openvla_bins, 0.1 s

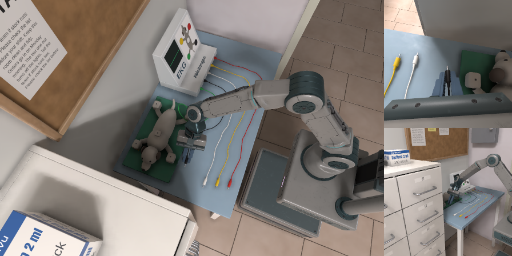R -22 127 978, -20 83 52, -98 -21 -5, 11. Base. Camera 1022, -3 -39 -92

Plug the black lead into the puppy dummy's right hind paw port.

122 112 126 144 119 121 0 128 128 128
